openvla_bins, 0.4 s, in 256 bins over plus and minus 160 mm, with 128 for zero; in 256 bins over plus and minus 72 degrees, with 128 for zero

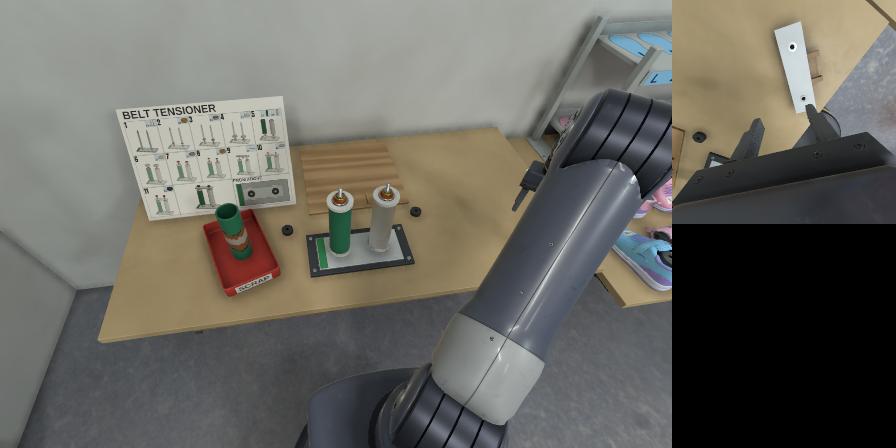R 469 -28 789, 0 64 77, 81 45 -37, 62. Base. Head -8 51. Camera 729, 0 -63 -78

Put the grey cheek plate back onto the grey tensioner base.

166 161 173 128 128 128 144 128 128 128 128 128
